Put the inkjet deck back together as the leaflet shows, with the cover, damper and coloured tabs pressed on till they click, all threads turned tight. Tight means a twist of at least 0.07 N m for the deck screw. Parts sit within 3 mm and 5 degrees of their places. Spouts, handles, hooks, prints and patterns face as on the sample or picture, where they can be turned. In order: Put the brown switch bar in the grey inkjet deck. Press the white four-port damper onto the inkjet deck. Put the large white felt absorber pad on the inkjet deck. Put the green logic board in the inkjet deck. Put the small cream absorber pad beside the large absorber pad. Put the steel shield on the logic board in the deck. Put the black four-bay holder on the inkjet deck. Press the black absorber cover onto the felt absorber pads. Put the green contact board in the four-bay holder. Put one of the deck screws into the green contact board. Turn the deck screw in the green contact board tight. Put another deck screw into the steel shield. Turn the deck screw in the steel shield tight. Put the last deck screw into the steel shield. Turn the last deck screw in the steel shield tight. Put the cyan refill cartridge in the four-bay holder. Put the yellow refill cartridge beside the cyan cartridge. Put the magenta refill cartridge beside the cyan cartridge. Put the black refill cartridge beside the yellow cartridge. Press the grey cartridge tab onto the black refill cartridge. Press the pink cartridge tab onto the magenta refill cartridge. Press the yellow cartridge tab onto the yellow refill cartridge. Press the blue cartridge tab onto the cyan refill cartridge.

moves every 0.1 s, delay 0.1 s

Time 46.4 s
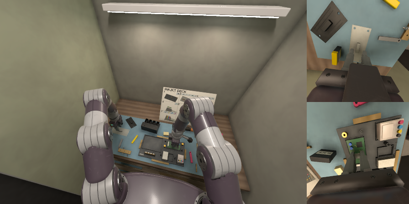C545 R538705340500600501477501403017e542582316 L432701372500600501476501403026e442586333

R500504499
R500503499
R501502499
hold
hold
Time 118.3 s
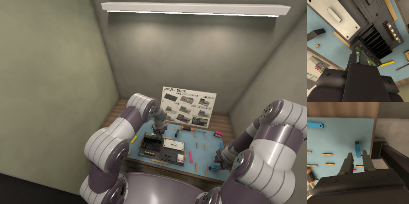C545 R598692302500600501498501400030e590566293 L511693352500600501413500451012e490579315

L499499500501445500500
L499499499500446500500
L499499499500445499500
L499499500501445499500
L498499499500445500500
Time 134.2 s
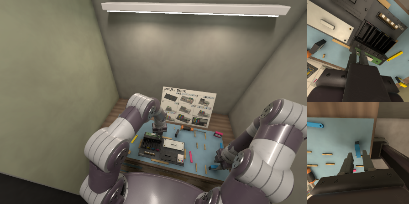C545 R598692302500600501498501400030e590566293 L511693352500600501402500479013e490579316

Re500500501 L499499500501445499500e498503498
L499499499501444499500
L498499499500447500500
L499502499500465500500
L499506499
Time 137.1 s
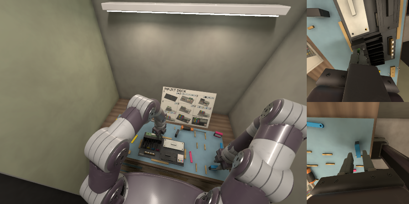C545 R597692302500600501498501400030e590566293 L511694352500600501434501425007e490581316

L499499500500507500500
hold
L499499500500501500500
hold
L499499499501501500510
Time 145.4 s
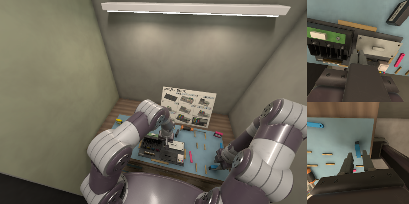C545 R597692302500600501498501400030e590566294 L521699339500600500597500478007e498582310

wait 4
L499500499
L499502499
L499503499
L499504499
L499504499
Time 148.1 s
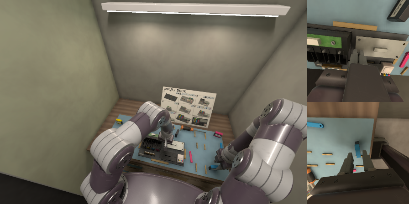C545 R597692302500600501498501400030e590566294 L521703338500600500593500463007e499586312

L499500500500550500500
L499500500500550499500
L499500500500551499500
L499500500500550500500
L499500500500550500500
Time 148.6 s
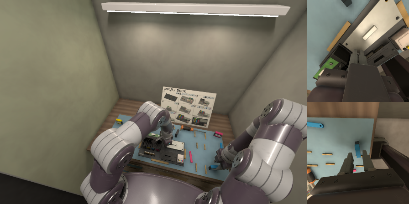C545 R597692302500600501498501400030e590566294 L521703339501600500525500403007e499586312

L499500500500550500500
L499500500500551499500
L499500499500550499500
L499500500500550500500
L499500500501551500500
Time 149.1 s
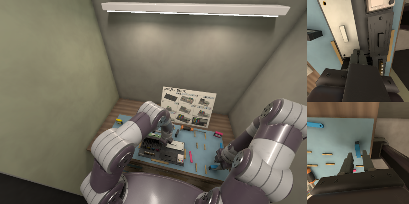C545 R598692302500600501498501400030e590566294 L521703339500600500437500423007e499586312

L499500500500550499500
L499500500500550499500
L499500500500550500500
L499500500500550500500
L499500500500544500500
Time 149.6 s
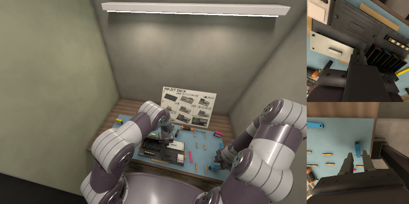C545 R598692302500600501498501400030e590566294 L521703339500600500400500506007e499586312

L499500500501525499500
hold
L499500500500501500500
hold
hold
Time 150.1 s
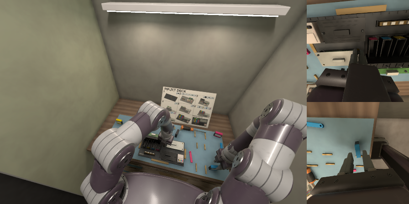C545 R598692302500600501498501400030e590566294 L521704339500600500411500546007e499586312

L499499499500500500500
hold
hold
hold
L499499499500500500505
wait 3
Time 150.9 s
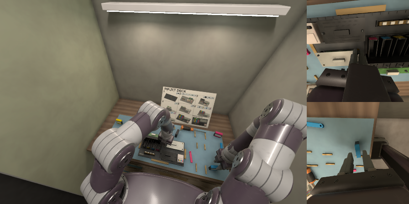C545 R598692302500600501498501400030e590566293 L521704338500600499411500546007e499586312

hold
hold
L499499499501496500500
L498499500501476500500
L498499500501455500500
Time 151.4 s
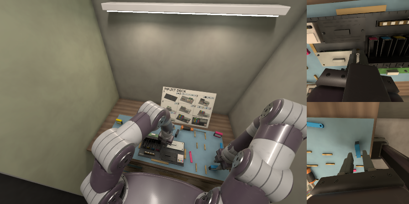C545 R597692302500600501498501400030e590566294 L521703338500600500410500544012e499586312

L499499499500446500500
L499499499500445500500
L499500499500445500500
L499500500501445500500
L499499500500445500500
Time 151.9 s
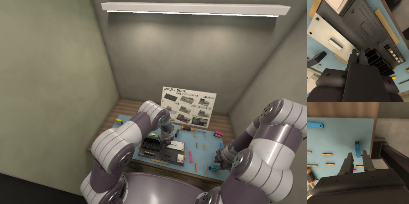C545 R597692302500600501498501400030e590566294 L521703338500600500411500454012e499585312

L499499499500445500500
L499499499500444501500
L499499499500444501500
L499499499500445500500
L499499499500444500500
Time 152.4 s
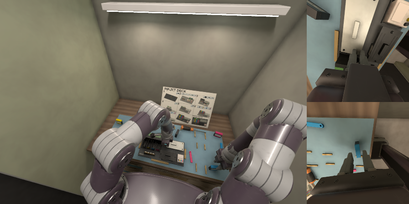C545 R597692302500600501498501400030e590566294 L521703338500600500494500400012e499585312

L499499500501444500500
L499499500501445500500
L499499499500445500500
L499499499500444500500
L499500499500445500500
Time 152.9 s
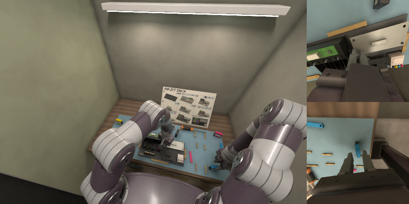C545 R597692302500600501498501400030e590566294 L521703339500600501583500445012e499585312

L499500499500446500500
L499499499500445500500
L499499499500445500500
L499499499501445500500
L499499499501445500500
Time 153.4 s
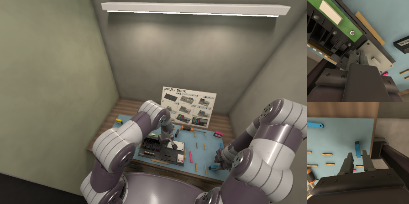C545 R597692302500600501498501400030e590566294 L521703338500600500590500543012e499585312

L499499499500445500500
L499499500500444500500
Re501500500 L499499500501444500500e498502498
L499499499501445500500
L499499499500446500500
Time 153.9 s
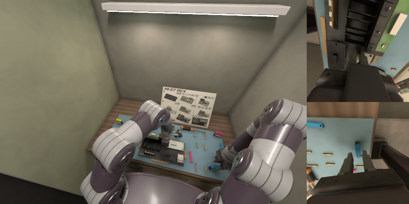C545 R597692302500600501498501400030e590566294 L521703338500600500508500600012e499585312

L499500499500449500500
L499500499500467500500
hold
hold
L499499500500500500487
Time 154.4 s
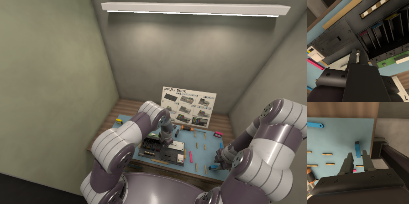C545 R597692302500600501498501400030e590566294 L521703338500600500442500582012e499586312

hold
hold
hold
L499499499501504500500
L499499499501523500500
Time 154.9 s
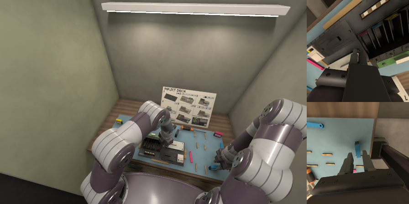C545 R597692302500600501498501400030e590566294 L521703339500600500443500582007e499586312

L499500499500544500500
L499500499499553499500
L499500499499555499500
L499500499500555500500
L499500499500556500500
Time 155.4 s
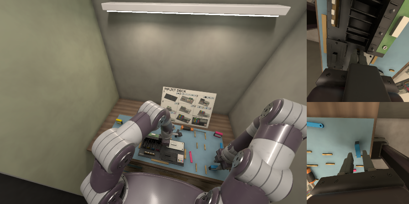C545 R597692302500600501498501400030e590566294 L521703338500600500523500597007e499585312

L499500499500556499500
L499500499499555499500
L499500499500555500500
L499500499500555500500
L499500499500555500500
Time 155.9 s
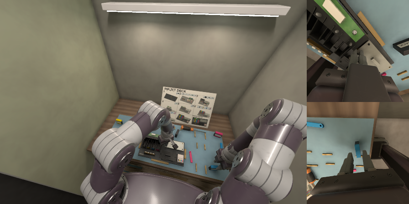C545 R597692302500600501498501400030e590566294 L521704338500600501596499529007e499585312

L499500499499555500500
L499500499500555500500
L499500499500555500500
L499500499500555500500
L499500499500555500500
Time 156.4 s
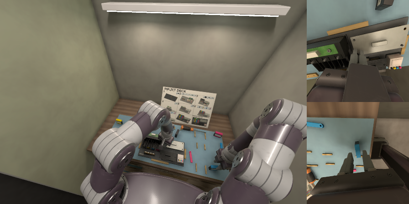C545 R598692302500600501498501400030e590566294 L521704338500600501574500433007e499585312

L499500499500555500500
L499500499500556500500
L499500499500556500500
L499500499500556500500
L499500500500555500500
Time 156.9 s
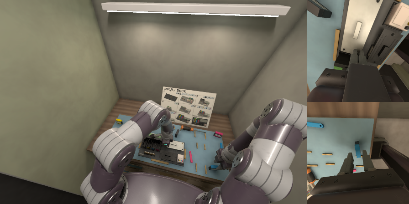C545 R598692302500600501498501400030e590566294 L521704338500600501480501402007e500585312

L499500500500555500500
L499500500500555500500
Re500499500 L499500500500556500500e498502498
L499500499500556499500
L499500499500555499500
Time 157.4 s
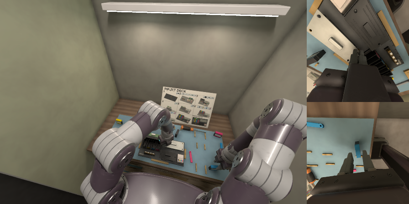C545 R597692302500600501498501400030e590566294 L521704339500600500405500468007e499585312

L499500500500554500500
L499500500500551500500
L499500500500532500500
L499500500500512500500
hold
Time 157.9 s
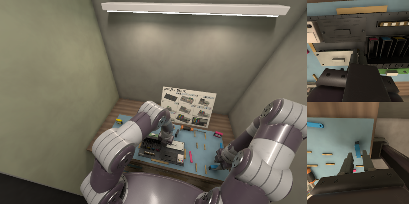C545 R597692302500600501498501400030e590566294 L521704339500600500411500545007e499586312

hold
L499500500500499499510
L499500500500499499505
hold
hold
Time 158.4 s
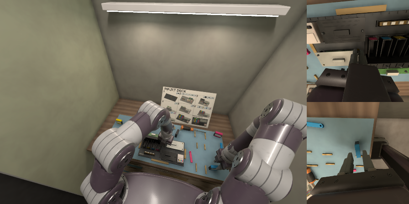C545 R597692302500600501498501400030e590566294 L521704339501600500411501546007e499586312

hold
hold
L499499499501496500500
L499498499501477500500
L499498499500456500500
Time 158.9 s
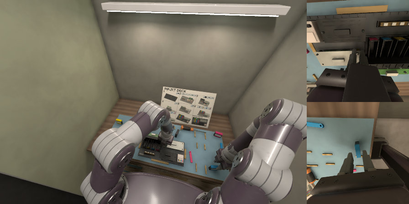C545 R597692302500600501498501400030e590566294 L521704338500600501408500540012e499586312

L499498499500446500500
L499499499500445500500
L499499500500445500500
L498500499500445500500
L499499499500445500500
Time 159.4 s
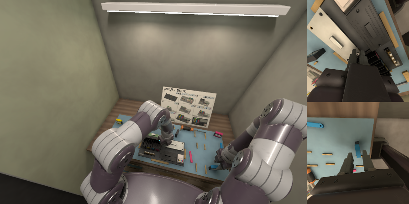C545 R597692302500600501498501400030e590566294 L521703339501600501417501445012e499585312

L499499499500444500500
L499499499500444501500
L499500499500445500500
L499499499500445500500
L498499499500445500500
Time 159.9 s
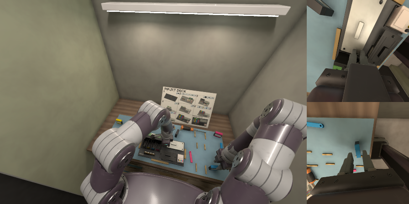C545 R597692302500600501498501400030e590566294 L521703338500600501505501400012e499585312

L499499500500445500500
L499499500500445500500
L499499499500444500500
L499500499500444500500
L499500499500445500500
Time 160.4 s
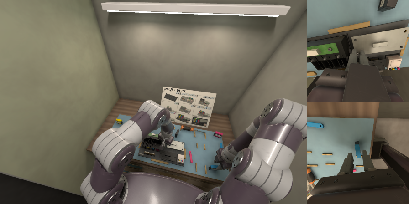C545 R597692302500600501498501400030e590566294 L521703338500600500589500454012e499585312

L499499499500445500500
L499499499500445500500
Re501500500 L499499500501444500500e498502498
L499499500501445500500
L499499499500445500500
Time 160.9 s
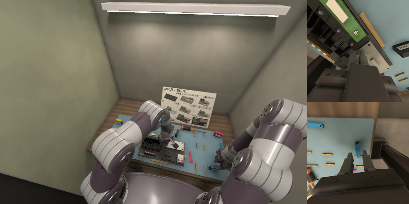C545 R597692302500600501498501400030e590566294 L521703339500600501585500552012e499585312

L499499499500445500500
L499499499500445500500
L499500499500444500500
L499500499500445500500
L499499499501445500500
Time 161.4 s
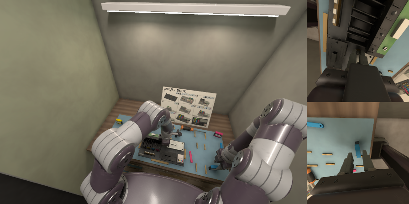C545 R597692302500600501498501400030e590566294 L521704338500600500498500600012e499585312

L499499500501449500500
L499499500500467500500
L499499499500488500500
hold
L499499499500500500487
